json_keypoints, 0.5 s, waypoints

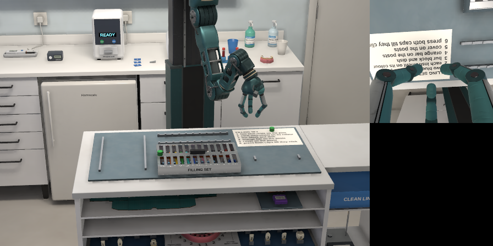R 452 95 130, 1 -1 -100, -72 -70 0, 37, tips 0 -26 152, 23 13 152, -23 13 152. Base. Camera 2624 -856 1139, -87 26 -41, 29 96 0
{"arm": {"points": [451.4, 96.4, 250.1, 472.6, 114.6, 130.0, 432.1, 74.9, 130.3], "thumb": [0.0, -26.3, 152.4], "index": [23.3, 13.5, 152.2], "middle": [-23.1, 13.4, 152.1]}, "base": [0.0, 0.0, 0.000]}

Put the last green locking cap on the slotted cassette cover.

{"arm": {"points": [401.5, 222.7, 202.4, 417.5, 246.3, 82.3, 386.5, 197.6, 82.5], "index": [22.3, 13.5, 152.2], "middle": [-23.5, 13.5, 151.5]}, "base": [-0.1, 0.0, 0.000]}
